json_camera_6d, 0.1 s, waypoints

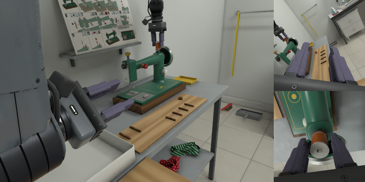R 124 -278 1139, 8 93 37, -73 -20 65, 42. L -35 9 384, 68 -31 66, 58 79 -22, 38. Base. Camera 449, -7 -93 -36
{"right": {"position": [0.124, -0.278, 1.139], "rotation": [-0.674, 0.322, -0.665, -0.735, -0.196, 0.650], "gripper": 0.042}, "left": {"position": [-0.035, 0.009, 0.384], "rotation": [0.452, -0.535, -0.714, 0.578, 0.785, -0.222], "gripper": 0.038}, "base": [0.000, 0.000, 0.000]}

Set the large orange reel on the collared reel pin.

{"right": {"position": [0.123, -0.292, 1.134], "rotation": [-0.674, 0.321, -0.665, -0.735, -0.199, 0.649], "gripper": 0.042}, "left": {"position": [-0.035, 0.009, 0.384], "rotation": [0.453, -0.534, -0.714, 0.579, 0.785, -0.220], "gripper": 0.038}, "base": [0.000, 0.000, 0.000]}
